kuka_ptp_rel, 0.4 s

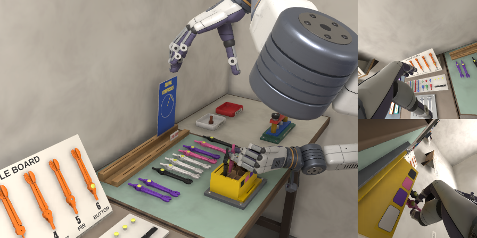R joints -30 17 -4 115 -21 16 -61, 453 -230 122, 94 -30 14, 31 95 1, 6, tips 15 32 124, 16 60 126, 6 45 63, -10 43 57, -21 41 52. L joints 102 23 -74 106 69 -101 78, 523 20 432, 0 0 -100, -100 0 0, 96, tips 15 12 123, 21 -106 124, 4 -106 125, -13 -107 122, -28 -104 102. Torso joints 760. Base. Camera 444 787 643, 15 -91 -39, -98 -18 4

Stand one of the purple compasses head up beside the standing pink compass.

R: PTP_REL {A1 -2.56, A2 -0.89, A3 0.27, A4 1.71, A5 -0.42, A6 0.68, A7 -0.76}
R: GRIP(2.9)
R: SET_thumb({thumb_x -0.8, thumb_y 2.8, thumb_z 0.7})
R: SET_index({index_x -1.0, index_y 0.0, index_z -0.9})
R: SET_middle({middle_x 0.1, middle_y -2.3, middle_z 7.5})
R: SET_ring({ring_x 1.3, ring_y -3.8, ring_z 6.9})
R: SET_little({little_x -0.4, little_y -0.4, little_z 5.5})
L: PTP_REL {A1 0.02, A2 0.06, A3 0.03, A4 0.14, A5 0.03, A6 -0.05, A7 0.08}
